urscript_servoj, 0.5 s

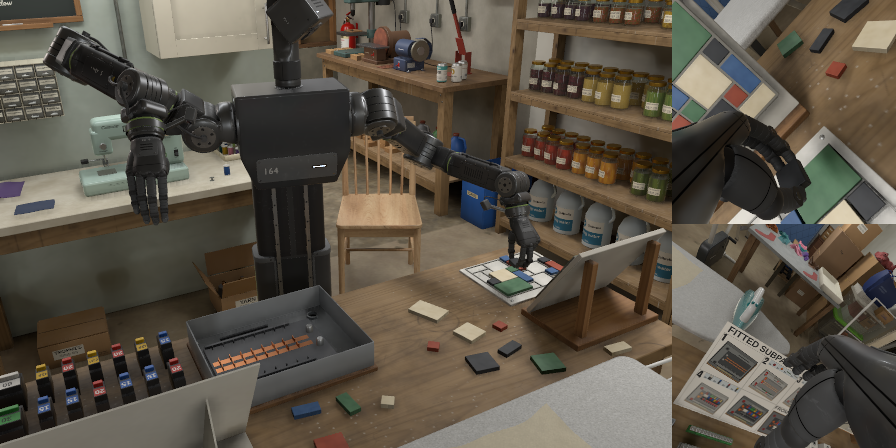R joints -13 128 23 116 100 -51 46, 490 -287 461, 0 0 -100, 100 0 0, 81, tips 13 -10 103, 18 89 104, 3 90 105, -11 90 102, -24 88 86. L joints -51 34 51 105 66 -62 -23, 206 554 96, -18 -4 -98, -97 -14 18, 22, tips 13 -23 104, 20 -58 105, 5 -58 105, -9 -35 47, -18 -35 43. Torso joints 848. Base. Camera 1478 -191 837, -90 19 -41, 22 98 -3
servoj([-0.2302, 2.2297, 0.4002, 2.0239, 1.7403, -0.8890, 0.8058]) # right
rq_move(0) # right
set_thumb([0.013, -0.010, 0.103]) # right
set_index([0.018, 0.089, 0.104]) # right
set_middle([0.003, 0.090, 0.105]) # right
set_ring([-0.011, 0.090, 0.102]) # right
set_little([-0.024, 0.088, 0.086]) # right
servoj([-0.8818, 0.6005, 0.8881, 1.8394, 1.1563, -1.0792, -0.3934]) # left
rq_move(185) # left
set_thumb([0.013, -0.023, 0.104]) # left
set_index([0.020, -0.058, 0.105]) # left
set_middle([0.005, -0.058, 0.105]) # left
set_ring([-0.009, -0.035, 0.047]) # left
set_little([-0.018, -0.035, 0.043]) # left
set_torso([0.848])
set_base([0.000, 0.000, 0.0000])

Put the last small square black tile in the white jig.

servoj([-0.2295, 2.2305, 0.4015, 2.0216, 1.7430, -0.8908, 0.8033]) # right
servoj([-0.8373, 0.6078, 0.9361, 1.4563, 1.2790, -1.0245, -0.6926]) # left
rq_move(233) # left
set_thumb([0.014, -0.035, 0.101]) # left
set_index([0.020, -0.051, 0.104]) # left
set_middle([0.005, -0.052, 0.103]) # left
set_torso([0.847])
